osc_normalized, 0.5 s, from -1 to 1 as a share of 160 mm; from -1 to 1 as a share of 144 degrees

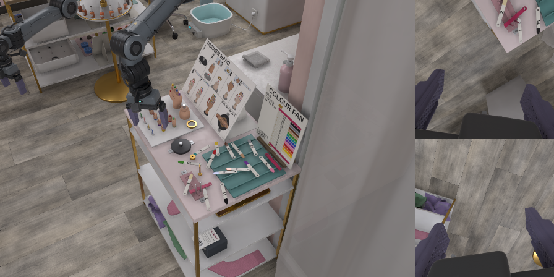R 526 -261 1004, 0 0 -100, 0 -100 0, 94. L 552 505 1181, -3 12 -99, -28 95 13, 94. Base. Camera 1297 1164 2097, -60 -36 -71, -51 86 0

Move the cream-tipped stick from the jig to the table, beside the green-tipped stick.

[0.000, 0.000, 0.000, 0.000, 0.000, 0.000, -1.00, -0.366, 0.359, 0.109, -0.011, 0.054, -0.010, -1.00, 0.000, 0.000, 0.000]
